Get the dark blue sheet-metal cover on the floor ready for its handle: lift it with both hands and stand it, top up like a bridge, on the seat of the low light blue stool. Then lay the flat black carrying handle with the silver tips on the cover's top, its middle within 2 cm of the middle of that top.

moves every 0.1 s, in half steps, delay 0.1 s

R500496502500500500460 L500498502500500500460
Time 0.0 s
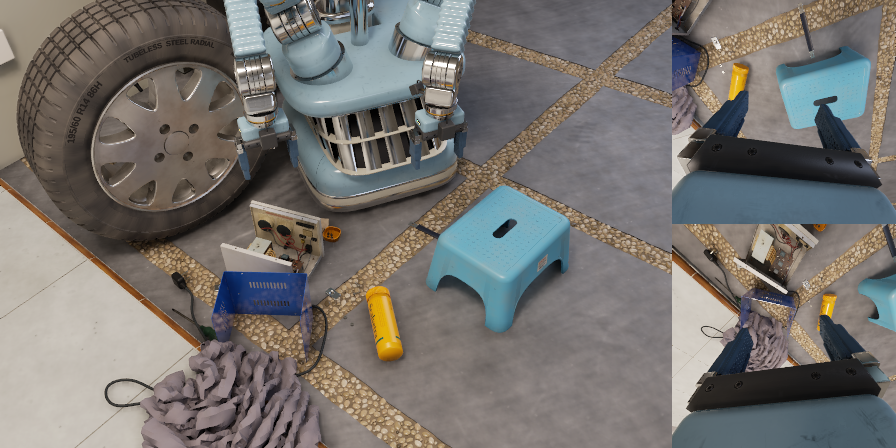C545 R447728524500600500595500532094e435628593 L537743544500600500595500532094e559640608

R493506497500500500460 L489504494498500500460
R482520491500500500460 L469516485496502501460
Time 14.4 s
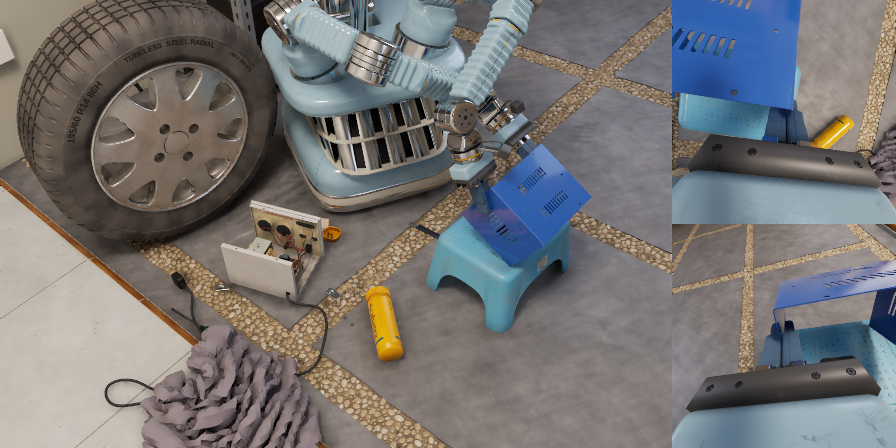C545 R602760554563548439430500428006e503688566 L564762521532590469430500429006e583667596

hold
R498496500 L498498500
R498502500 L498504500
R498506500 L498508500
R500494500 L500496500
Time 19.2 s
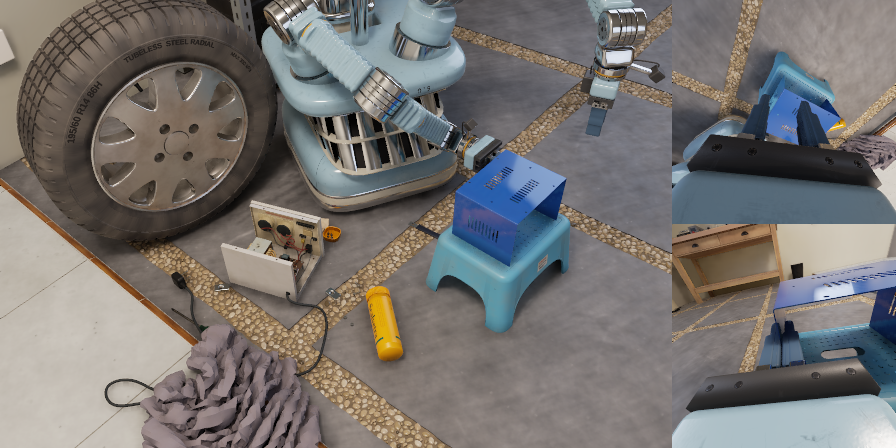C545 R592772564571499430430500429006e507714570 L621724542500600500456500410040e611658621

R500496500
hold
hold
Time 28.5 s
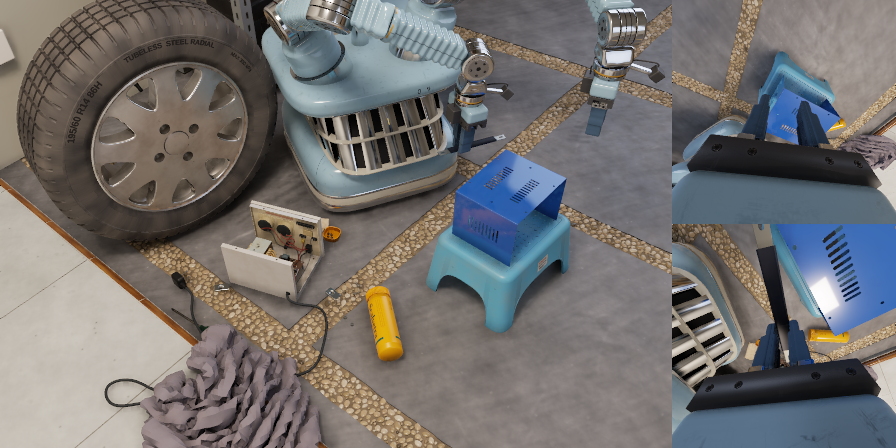C545 R556748560495600499540501408017e484657568 L621724542500600500456500410040e611658621

R575486409501456494500
R573516410501458494500
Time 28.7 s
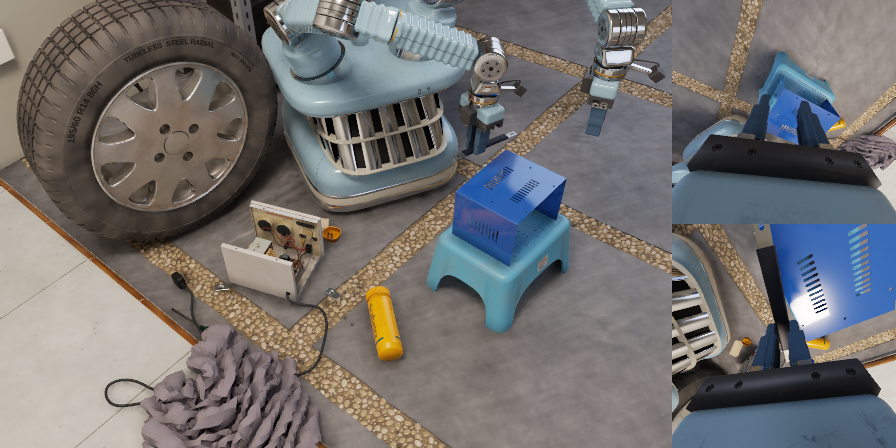C545 R562744552497600500553501415017e487661567 L621724542500600500456500410040e611658621

R565548419499464496500
R553566434499472496500
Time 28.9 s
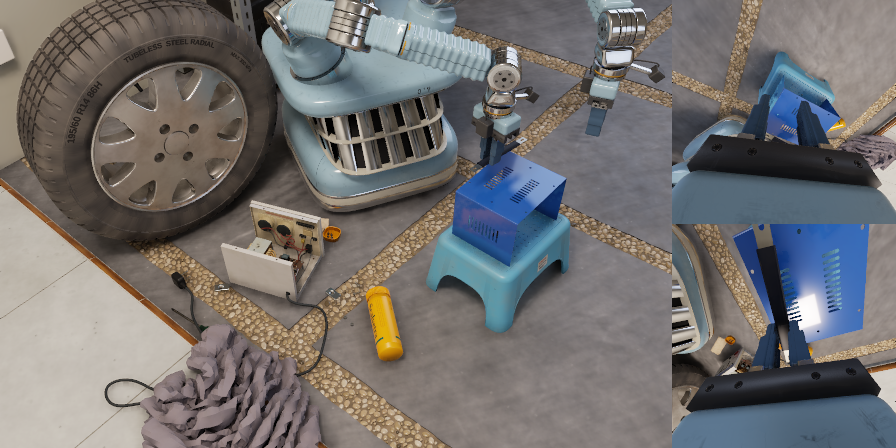C545 R568745545498600500561501421017e493668566 L621724542500600500456500410040e611658621

R537568455498482498500
R523554469
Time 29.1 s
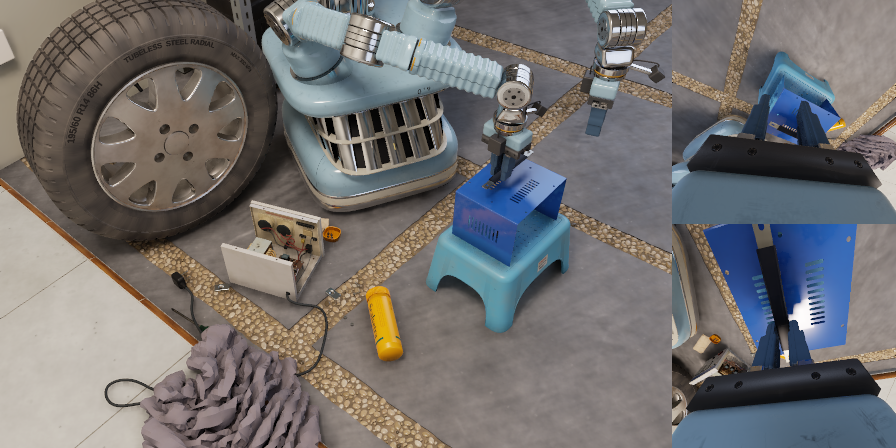C545 R573751539499600501569501428017e500677567 L621724542500600500456500410040e611658621

R512532486
hold
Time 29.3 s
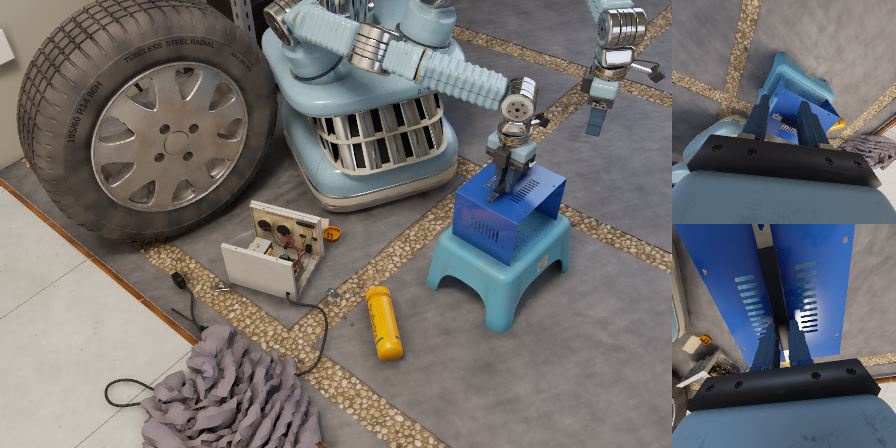C545 R576758535499600500572500430017e504683568 L621724542500600500456500410040e611658621

R500500500
hold
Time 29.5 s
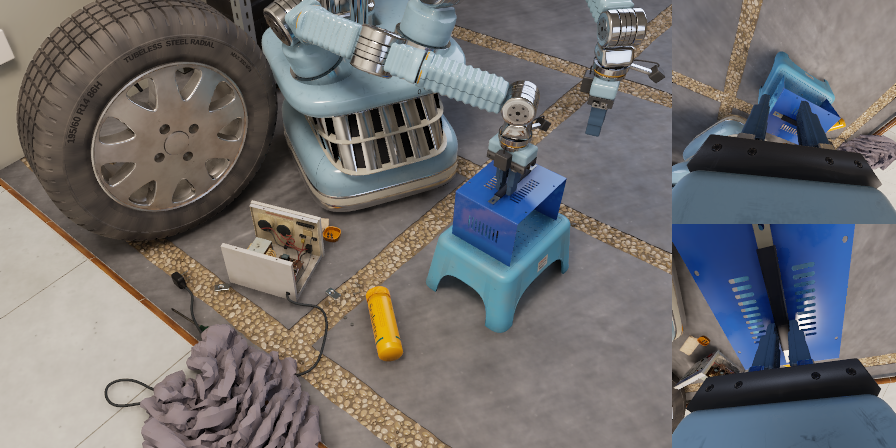C545 R576759535500600499572500430017e505685568 L621724542500600500456500410040e611658621

hold
R498500502
R500504502
R500508500
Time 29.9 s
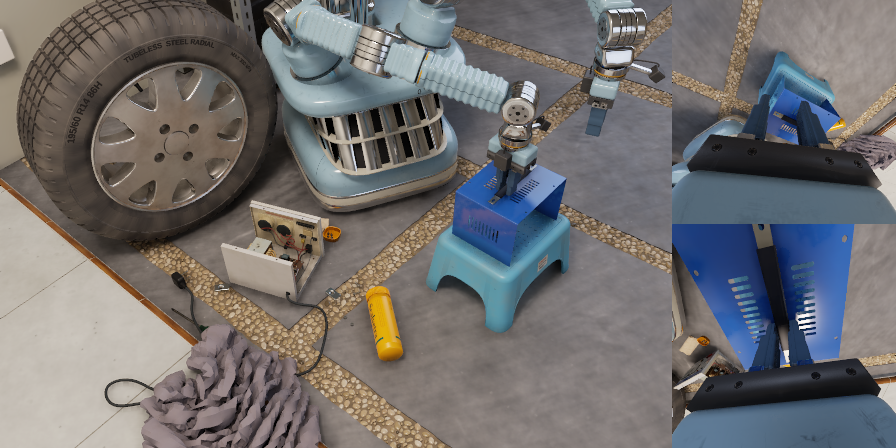C545 R576759535500600500572500430017e505685568 L621724542500600500457500410040e611658621

R500510500
R498496500
